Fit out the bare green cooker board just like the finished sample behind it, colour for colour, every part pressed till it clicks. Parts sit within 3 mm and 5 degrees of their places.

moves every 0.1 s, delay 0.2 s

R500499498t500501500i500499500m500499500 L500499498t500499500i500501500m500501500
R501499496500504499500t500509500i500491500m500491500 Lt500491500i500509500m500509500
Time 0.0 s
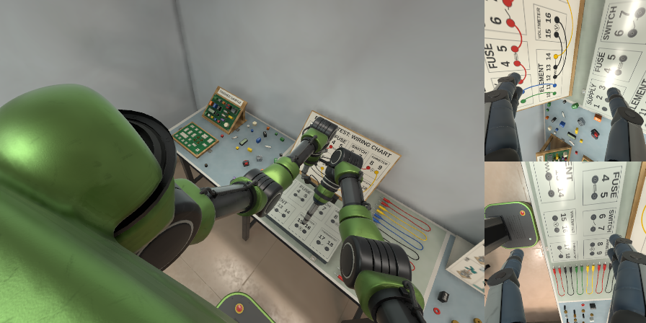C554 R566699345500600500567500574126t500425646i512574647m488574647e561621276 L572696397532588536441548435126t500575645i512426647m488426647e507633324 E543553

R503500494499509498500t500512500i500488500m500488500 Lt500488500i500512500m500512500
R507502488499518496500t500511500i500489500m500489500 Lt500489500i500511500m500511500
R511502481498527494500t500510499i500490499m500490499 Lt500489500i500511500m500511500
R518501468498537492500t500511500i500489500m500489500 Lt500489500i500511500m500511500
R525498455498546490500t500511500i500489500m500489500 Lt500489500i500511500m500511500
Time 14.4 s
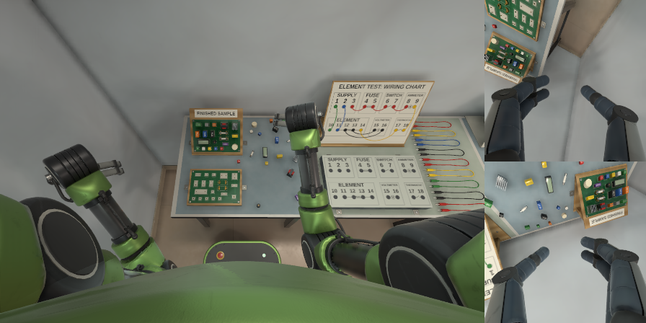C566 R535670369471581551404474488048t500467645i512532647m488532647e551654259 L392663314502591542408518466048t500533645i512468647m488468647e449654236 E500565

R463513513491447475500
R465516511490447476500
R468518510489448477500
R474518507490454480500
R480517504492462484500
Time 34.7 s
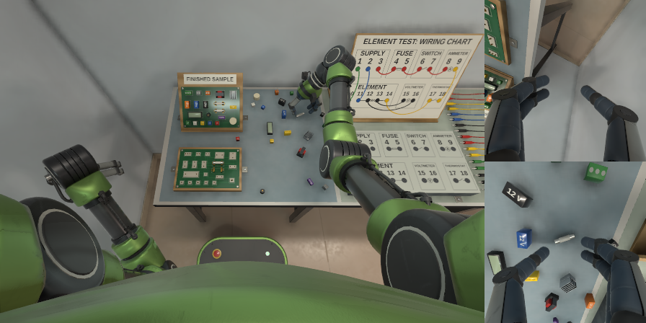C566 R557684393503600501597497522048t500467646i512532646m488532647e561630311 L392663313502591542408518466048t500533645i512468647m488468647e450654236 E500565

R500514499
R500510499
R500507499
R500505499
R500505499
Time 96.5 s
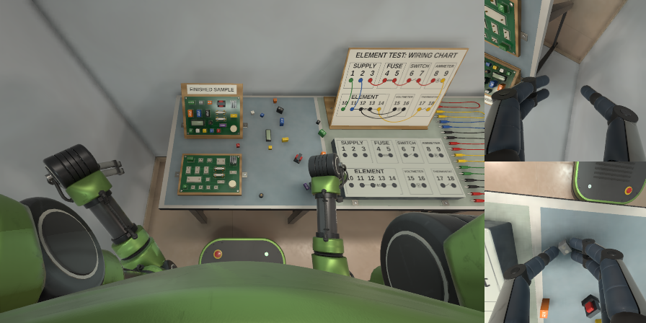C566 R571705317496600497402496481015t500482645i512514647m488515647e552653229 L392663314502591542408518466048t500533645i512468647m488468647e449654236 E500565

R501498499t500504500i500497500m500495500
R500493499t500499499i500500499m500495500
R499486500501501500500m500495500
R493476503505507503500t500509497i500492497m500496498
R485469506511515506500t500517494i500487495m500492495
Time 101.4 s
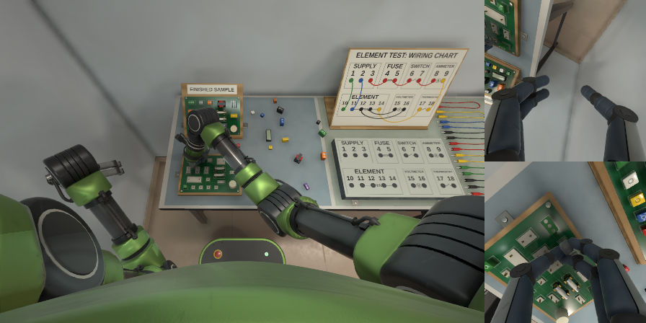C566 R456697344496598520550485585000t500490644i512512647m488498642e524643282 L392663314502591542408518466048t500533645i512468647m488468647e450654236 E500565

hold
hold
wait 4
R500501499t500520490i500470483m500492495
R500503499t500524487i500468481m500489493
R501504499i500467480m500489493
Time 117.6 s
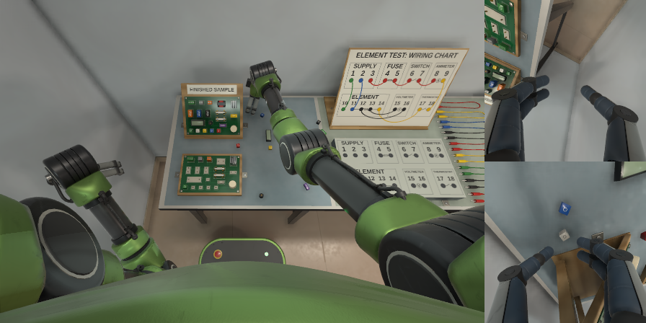C566 R506698408481598490483487402033t500474646i512525647m488525647e535624314 L392663313502591542408518466048t500533645i512468647m488468647e450654235 E500565

R501509499t500505500i500495500m500495500
R501504499t500505500i500495500m500495500
Rt500505500i500495500m500495500
Rt500505500i500495500m500495500
Rt500505500i500495500m500495500
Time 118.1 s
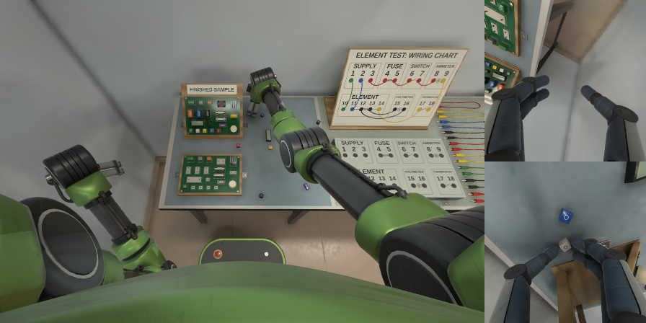C566 R506704407481598490482487402018t500482645i512517647m488517647e535623315 L392663313502591542408518466048t500533645i512468647m488468647e450654236 E500565

Rt500505500i500495500m500494500
Rt500502500i500497500m500494500
R500500498t500499500i500500499m500494500
R500497497i500500499m500494500
R500494497t500508497i500493497m500496497
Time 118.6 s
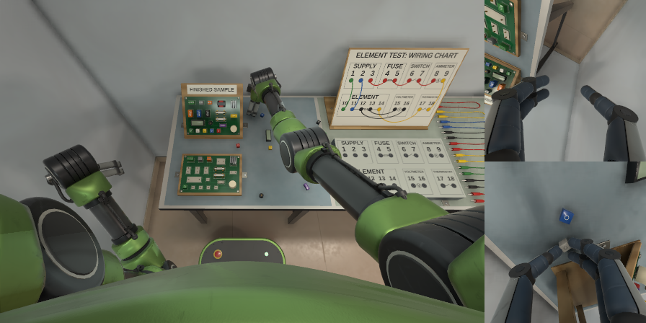C566 R506704407482598490482487402007t500487646i512513647m488510647e535623315 L392663313502591542408518466048t500533645i512468647m488468647e450654236 E500565

R500490498t500516494i500487496m500492495
R501488499t500520490i500483493m500489493
R501491499t500516492i500482493
Ri500479491
Rt500512494
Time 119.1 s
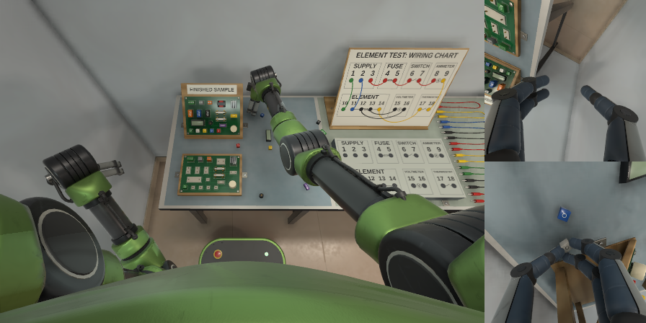C566 R506702407481598490482487402000t500491644i512514647m488501643e535625314 L392663313502591542408518466048t500533645i512468647m488468647e450654235 E500565

Ri500478490
hold
R500498499
R500494498e500493501 L501494499e500495500
R500486499e500485501 L501486499e500486500
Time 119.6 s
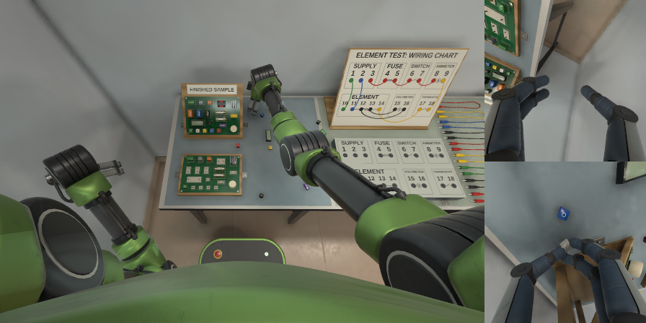C566 R506701407481598490482487402000t500492643i512514647m488499642e535625313 L392663313502591542408518466048t500533645i512468647m488468647e450654235 E500565

R501477499e500478501 L500477499e499479501
R501471499e500475501 L500472499e498476503
R501471498e500475501 L500471499e498476503
R501475498e500474502 L501475499e499475500
R500483499e499476503 L501484499e501479498
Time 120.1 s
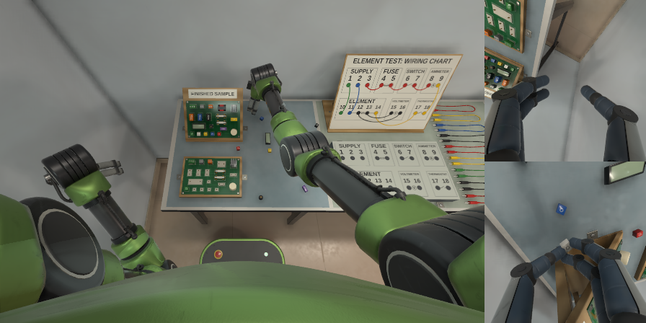C566 R506700407481598490482487402000t500492643i512514647m488499642e535626313 L392662313502591542408518466048t500533645i512468647m488468647e450655236 E500565

Rt500512495i500478490m500495498
hold
R501499499
hold
hold
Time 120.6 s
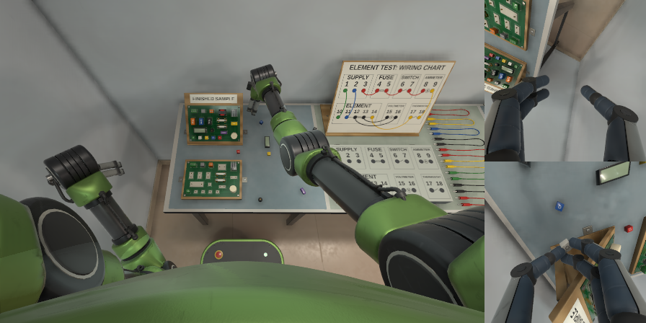C566 R506701407481598490482487402000t500491644i512514647m488499643e535625314 L392664313502591542408518466048t500533645i512468647m488468647e450654235 E500565

hold
R502497493499507505500
R503496488498514510500i500478489
R503495480496522517500
R502493474494529522500
R500492467491536526500
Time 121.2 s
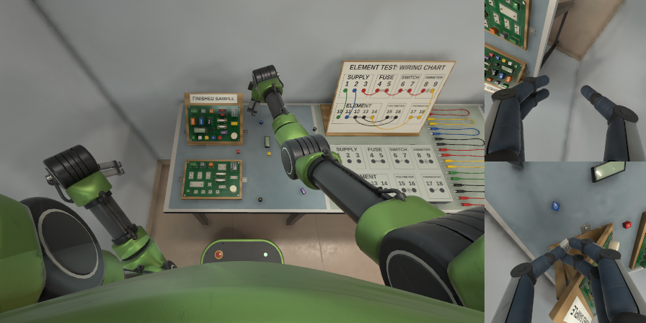C566 R507700405476597490476484404000t500491644i512513647m488499643e537628311 L392663313502591542408518466048t500533645i512468647m488468647e450654235 E500565

R496492462488541529500
R491493458485544529500
R485494456482546527500 L500499499
R480496454479547523500
R476498452477547519500
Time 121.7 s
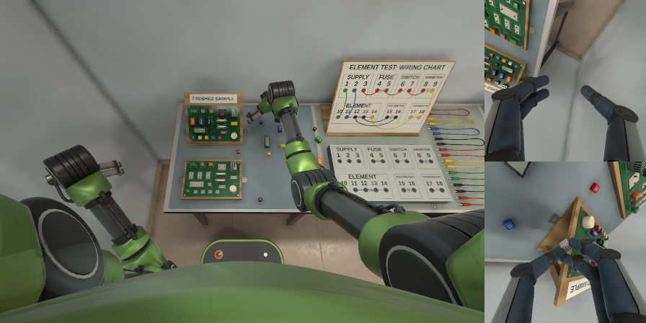C566 R504697391438578503440455434000t500491644i512513647m488499643e545643292 L392663313502591542408518466048t500533645i512468647m488468647e450654235 E500565

R472500451475547515500
R469502451474546511500
R466504451473545506500
R464506451473544502500
R463506451474543499500
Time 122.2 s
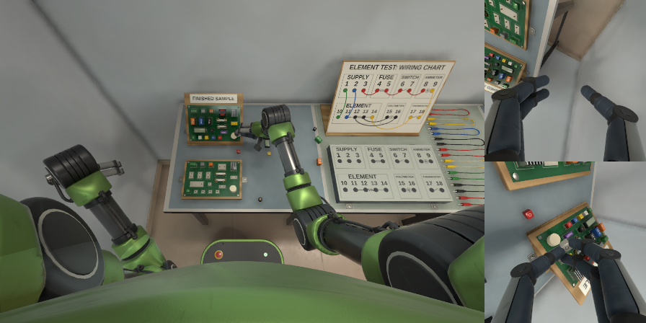C566 R493696370430565531434425507000t500491644i512513647m488499643e546651272 L392663314502591542408518466048t500533645i512468647m488468647e450654236 E500565

R462506452475541497500
R462506452476540495500t500512495i500477489
R461507452477539492500
R460508452478539490500
R458508453479540489500
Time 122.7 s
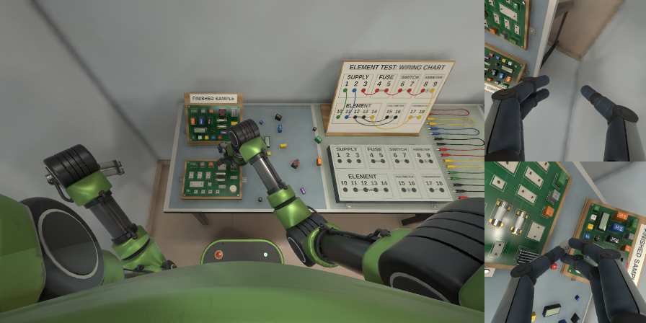C566 R478699349458580542462442572000t500491644i512513647m488499643e542652266 L392663314502591542408518466048t500533645i512468647m488468647e450654236 E500565

R457510453480541487500
R458512453481542485500
R462515458484539486500
R468516465487534488500
R477515475491525492500
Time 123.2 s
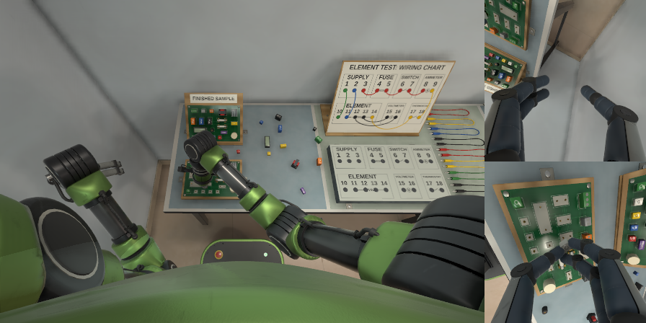C566 R461704327499596528511472595000t500490645i512513647m488498643e527648271 L392663314502591542408518466048t500533645i512468647m488468647e450654236 E500565

R485511484495516495500
R493506491498508498500
hold
hold
hold
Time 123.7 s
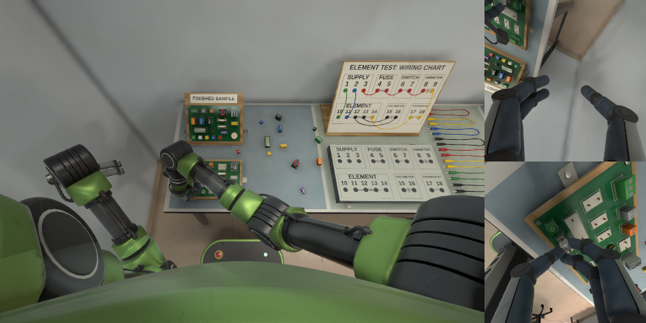C566 R452710316521597512542480589000t500490645i512513647m488498643e517643274 L392663314502591542408518466048t500533645i512468647m488468647e450654236 E500565

hold
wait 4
R501502499499501503500
R502505499499502506500
R502506499
R502506499500501503500
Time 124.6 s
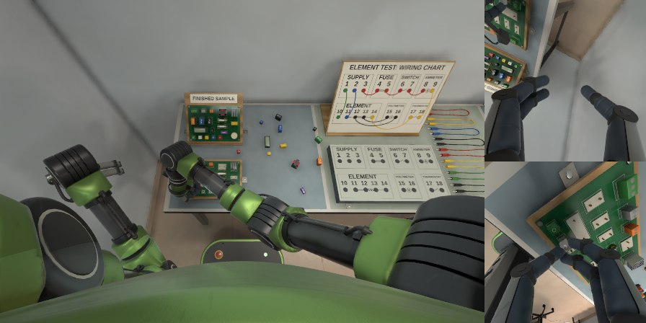C566 R451710316519597511543481588000t500490645i512513647m488498643e517643274 L392663314502591542408518466048t500533645i512468647m488468647e450654236 E500565

hold
R501502499t500512495i500477488
hold
hold
hold
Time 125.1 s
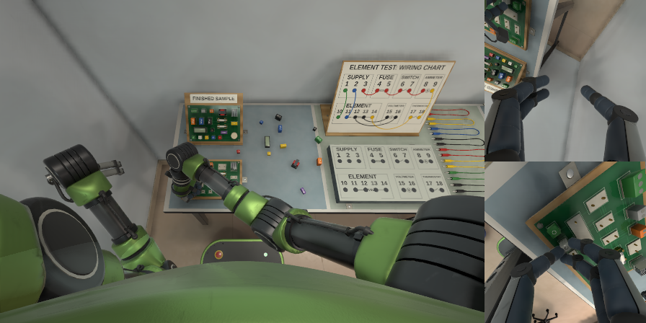C566 R451713316515598510545484588000t500490645i512513647m488498643e519644273 L392663314502591542408518466048t500533645i512468647m488468647e450654236 E500565

R501501499t500521489i500472484m500490494
R501503499t500525486i500469482m500488492
R501504499m500487492
R501504499i500468481m500489493
R501505499
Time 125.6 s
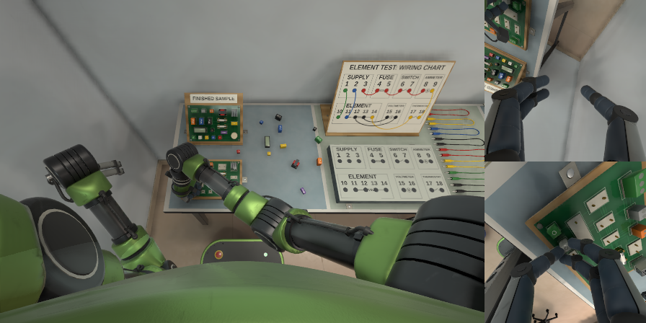C566 R451713316515598510545484588000t500491644i512512646m488496641e519644273 L392663314502591542408518466048t500533645i512468647m488468647e450654236 E500565

R501506499
R502508499
R502510499
hold
R502509500t500527483i500473488
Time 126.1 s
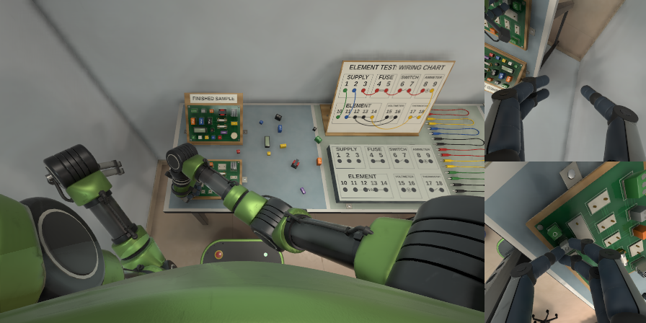C566 R451714316515598511545484588000t500491644i512512646m488495641e519644274 L392663314502591542408518466048t500533645i512468647m488468647e450654236 E500565

hold
hold
hold
R502503500t500519490i500478491m500492496
R501500499t500507497i500492498m500497499
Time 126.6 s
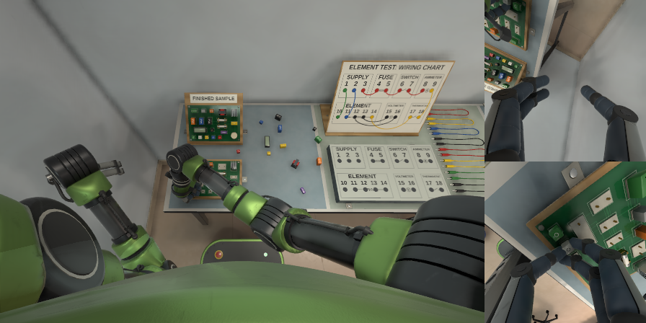C566 R451715316514598511545484588000t500493642i512514647m488495641e519644274 L392663314502591542408518466048t500533645i512468647m488468647e450654237 E500565

R501499499t500499500i500501500m500501500
Rt500498500i500502500m500502500
R501499500t500497500i500503500m500503500
R501496500t500497499i500503499m500504500
R501490499t500487501i500511499m500519504
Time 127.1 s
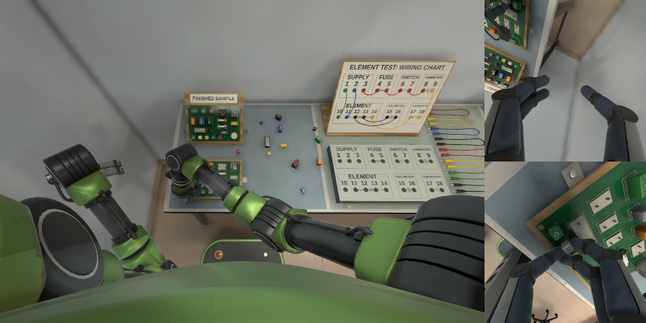C566 R451714315515598510545484588000t500490643i512517648m488497641e519644273 L392663314502591542408518466048t500533645i512468647m488468647e450654236 E500565

R502485500t500479502i500516499m500527505
R508478503500503500500i500513500m500528505
R517473509501506500500i500507500m500520503
R533474518501512501500t500495501m500512501
R548479526502518501500
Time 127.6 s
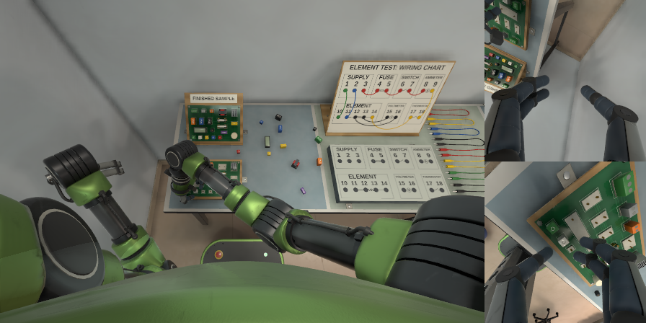C566 R453708316515598510547484587039t500471645i512531647m488523646e520645273 L392663314502591542408518466048t500533645i512468647m488468647e450654236 E500565

R558487531502522501500
R562492533502524501500
R563497534502525502500m500501500
R563499535502525502500
R563502536501525502500
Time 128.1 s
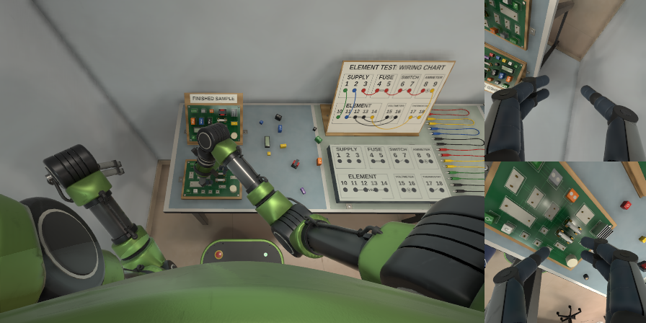C566 R475701329515598508571483568047t500467646i512532647m488531646e532649271 L392663314502591542408518466048t500533645i512468647m488468647e450654236 E500565

R562503536501525502500
R562505536501526502500
R562506536502526503500
R562507536502525503500
R562508536502525504500
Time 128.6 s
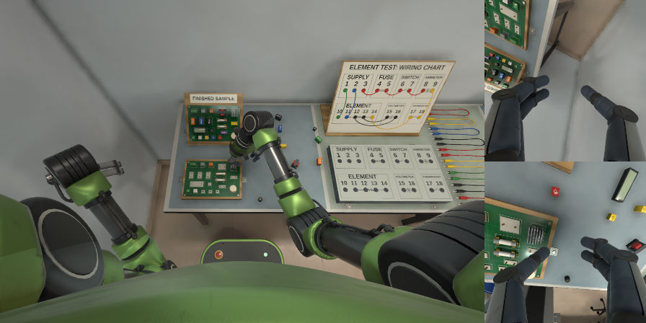C566 R503702346513599503593487534047t500467646i512532647m488532646e543651271 L392663314502591542408518466048t500533645i512468647m488468647e450654236 E500565

R562510536502525504500
R560512536501525504500
R552513531501521504500
R543513526501517503500
R530511518501512502500
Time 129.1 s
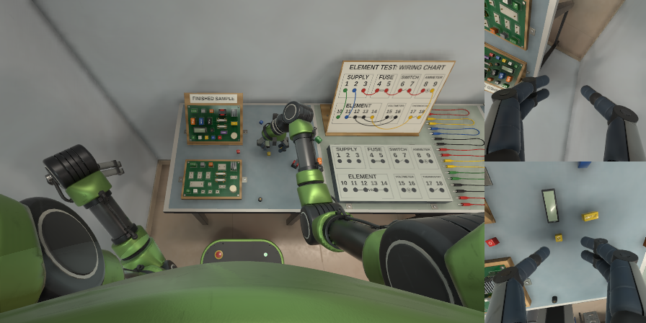C566 R530707363507600500600493495047t500467646i512532647m488532646e550650275 L392663314502591542408518466048t500533645i512468647m488468647e450654236 E500565

R519507511501508501500
R509503505501504501500
R503501501
hold
hold
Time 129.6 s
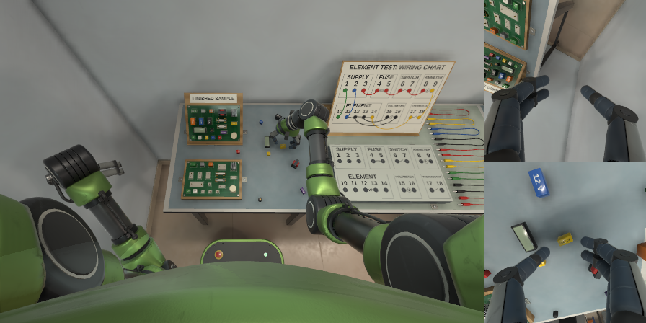C566 R541711370503600500598497480047t500467646i512532647m488532646e554649280 L392663314502591542408518466048t500533645i512468647m488468647e450654236 E500565

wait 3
R501508499t500509500i500491500m500492500
R501515498501501500500t500512500i500488500m500488500
R501519498t500512500i500487500m500488500
R500517498t500511500i500488500m500488500
R500510499t500506500i500494500m500495500
